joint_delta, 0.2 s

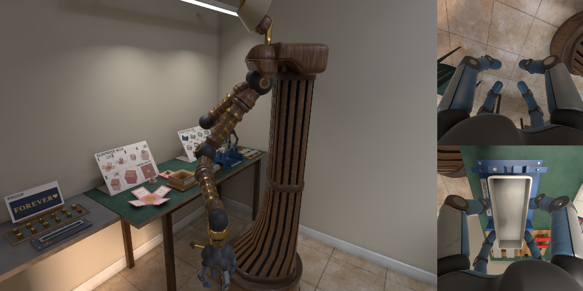R joints -16 50 115 121 -45 -93 -35, 280 -577 164, 0 0 -100, 22 -98 0, 98, tips 0 -60 178, 59 0 178, 0 58 178, -59 -1 178. L joints 15 41 101 81 -42 -76 13, 257 739 -3, 0 0 -100, 52 -86 0, 59, tips 0 40 179, 39 0 179, 0 -39 179, -39 0 179. Torso joints 576. Base. Camera 190 1549 826, 8 -95 -30, -100 -8 0

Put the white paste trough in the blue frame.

R494487525466524532513485t500511498i485490496m490486497r515507497 L500500500500500500500501t500500500i501500500m500500500r500500500 B500500500
